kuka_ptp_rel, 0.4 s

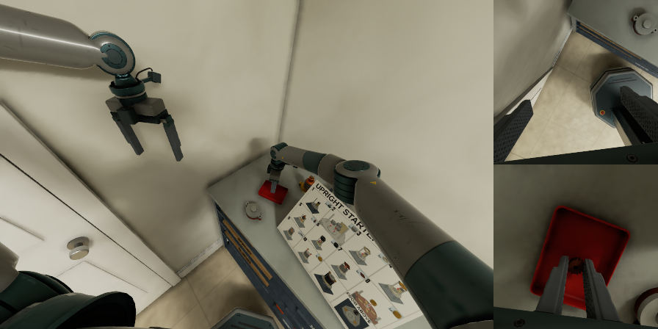R joints 75 -1 -105 43 -89 69 -39, 731 -1 897, 0 0 -100, -99 10 0, 22. L joints -23 127 28 121 120 -73 43, 469 372 1289, 0 0 -100, 0 -100 0, 128. Torso joints 879. Base. Camera 138 20 1609, 72 16 -68, 21 -98 0

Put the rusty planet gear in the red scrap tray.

R: PTP_REL {A1 -1.06, A2 -0.94, A3 0.04, A4 -2.49, A5 0.07, A6 -0.41, A7 -1.50}
R: GRIP(35.5)
